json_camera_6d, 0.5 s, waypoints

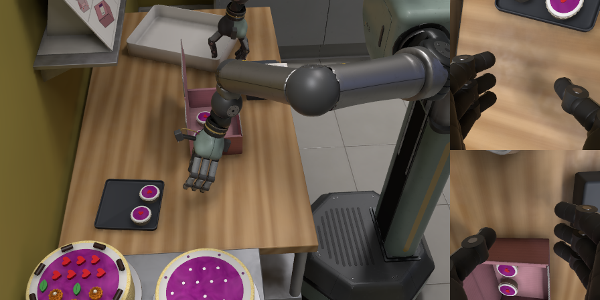R 6 -310 1726, -17 68 71, 98 8 15, 59, tips 0 -39 145, 23 37 146, 0 37 147, -23 38 146. L -82 70 1399, -37 79 49, -16 -57 81, 59, tips 0 39 145, 23 -37 147, 0 -37 146, -23 -38 146. Base. Camera 1992, -2 -69 -73
{"right": {"position": [0.006, -0.310, 1.726], "rotation": [-0.048, -0.728, 0.684, 0.985, 0.079, 0.154], "gripper": 0.059, "thumb": [0.000, -0.039, 0.145], "index": [0.023, 0.037, 0.146], "middle": [0.000, 0.037, 0.147], "ring": [-0.023, 0.038, 0.146]}, "left": {"position": [-0.082, 0.070, 1.399], "rotation": [-0.915, -0.222, -0.337, -0.159, -0.570, 0.806], "gripper": 0.059, "thumb": [0.000, 0.039, 0.145], "index": [0.023, -0.037, 0.147], "middle": [0.000, -0.037, 0.146], "ring": [-0.023, -0.038, 0.146]}, "base": [0.000, 0.000, 0.000]}

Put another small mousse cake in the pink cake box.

{"right": {"position": [0.006, -0.310, 1.727], "rotation": [-0.048, -0.727, 0.685, 0.985, 0.079, 0.154], "gripper": 0.060, "thumb": [0.000, -0.039, 0.145], "index": [0.023, 0.038, 0.146], "middle": [0.000, 0.038, 0.147], "ring": [-0.023, 0.038, 0.146]}, "left": {"position": [-0.236, 0.137, 1.388], "rotation": [-0.955, -0.182, -0.235, -0.077, -0.611, 0.788], "gripper": 0.060, "thumb": [0.000, 0.040, 0.145], "index": [0.023, -0.038, 0.147], "middle": [0.000, -0.038, 0.146], "ring": [-0.023, -0.038, 0.147]}, "base": [0.000, 0.000, 0.000]}
